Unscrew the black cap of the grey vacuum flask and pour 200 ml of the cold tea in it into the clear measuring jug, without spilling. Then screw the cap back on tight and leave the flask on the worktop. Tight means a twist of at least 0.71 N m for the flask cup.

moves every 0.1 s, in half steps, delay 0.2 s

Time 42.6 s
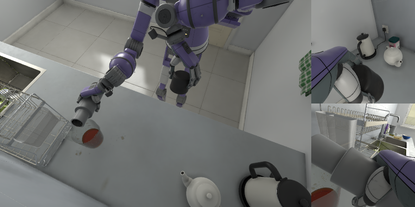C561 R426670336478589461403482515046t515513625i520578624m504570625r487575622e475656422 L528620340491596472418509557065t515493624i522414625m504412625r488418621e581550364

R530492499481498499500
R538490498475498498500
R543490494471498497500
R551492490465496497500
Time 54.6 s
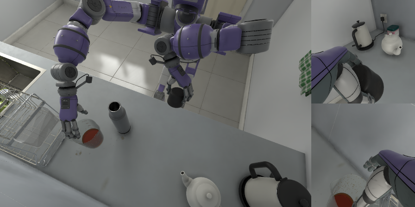C561 R426661310505599489497489401096t515488623i521606624m504606625r487607621e441598409 L528649340490596472418508557065t514493624i521414625m504412625r488417621e579581353

R502506490513500505500
R501504498 Lt506439477
hold
hold
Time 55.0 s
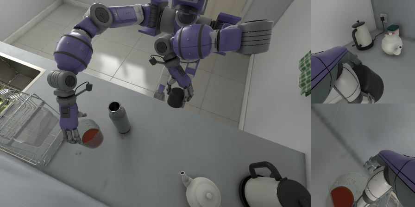C561 R426662308500600500497500400096t515488623i521606624m504606625r487607621e446601402 L528649340490596472418508557065t514493624i521414625m504412625r488417621e579581353

hold
Ri500501500
R500500500t500494498i500507497m500504498r500501500
Rt498486493i500516491m500512493r500507496
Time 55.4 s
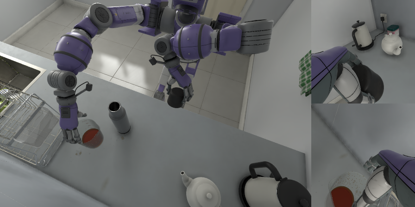C561 R426662308500600500498500400096t515488623i521606624m504606625r487607621e446601402 L528649340490596472418508557065t514493624i521414625m504412625r488417621e579581353

Rt498481488i500519487m500519488r500516490
Rt499482486i500517486m500519486r500518488
Rt499489490m500513489r500511491
Rt499495495i500504496r500509492
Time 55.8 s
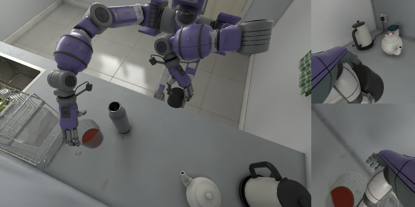C561 R426662308500600500498500400096t513468612i521626611m504624614r487622612e446601402 L528649340490596472418508557065t514493624i521414625m504412625r488417621e579581353

Rt501499498m500502498
Rt502500499
R496502509496500499500t502504504i500495504m500495504r500495504
R489502532486500492500m500495505r500495504e456494556
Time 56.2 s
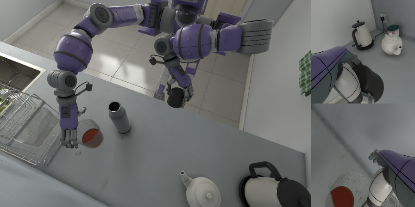C561 R426662308500600500498500400096t514464606i521630607m504630608r487631605e446601402 L528649340490596472418508557065t514493624i521414625m504412625r488417621e579581353

R482502555476500484500i500495504m500495504r500495504e429502590
R480502572469500475500t500503503i500496504m500496504r500496503
R483508579467502469500t500503503
R484512582464504466500t500503502i499500500m500499500
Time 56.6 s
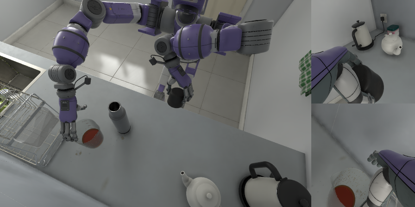C561 R424662317510598486497486401096t515468611i521624612m504624613r487624610e434602418 L528649340490596472418508557065t514493624i521414625m504412625r488417621e579581353

R487514581464508462500t500505503i500496502m500497501 Lt507439477m501521496
R488518577465510458500t500499499i500499500m500499500
R491520572469514455500t500501500i500498501
R493522566471516454500t500499499i500501499m500501500
